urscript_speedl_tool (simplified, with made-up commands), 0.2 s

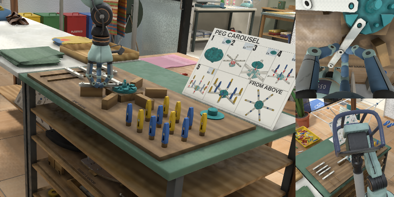R -145 400 1286, -1 100 5, 16 5 -99, 10, tips 0 -21 147, 7 6 144, -8 5 144. Base. Camera 1302, 3 32 95, 100 -8 0

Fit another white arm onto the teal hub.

speedl(in_tool([0.000, 0.000, 0.000, 0.00, 0.00, 0.00]), a=5)
rq_move(255)
set_thumb([0.000, -0.031, 0.018])
set_index([0.000, 0.023, 0.005])
set_middle([0.003, 0.023, 0.000])
set_base([0.000, 0.000, 0.00])
